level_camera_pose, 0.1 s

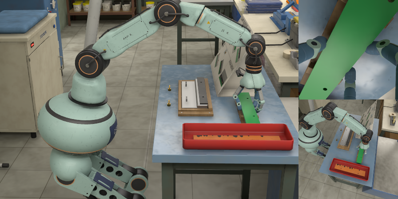R 383 729 1614, -1 100 0, 100 1 -6, 54, tips 0 -41 147, 26 19 145, -26 19 145. Base. Camera 758, -1 39 92, 100 2 0
R596682654499600500600501494054t500500500i500500500m500500500 B500500500

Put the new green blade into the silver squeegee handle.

R596680654499600500600501494039t500522494i492484496m508485496
